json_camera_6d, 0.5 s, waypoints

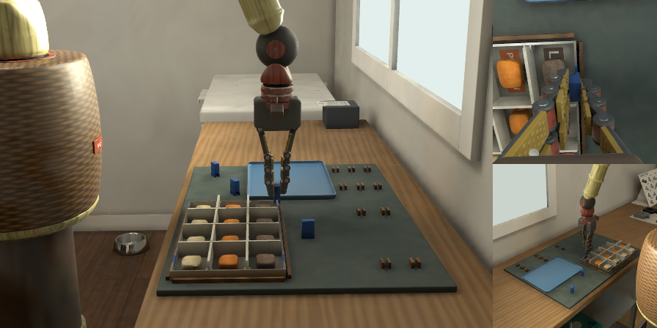R 63 41 1300, 1 96 27, 100 -1 -1, 12. Camera 487, -2 -96 -28
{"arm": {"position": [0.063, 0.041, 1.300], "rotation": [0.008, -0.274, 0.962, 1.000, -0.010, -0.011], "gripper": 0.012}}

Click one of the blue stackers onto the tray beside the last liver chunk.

{"arm": {"position": [0.065, 0.060, 1.307], "rotation": [0.009, -0.274, 0.962, 1.000, -0.009, -0.012], "gripper": 0.000}}
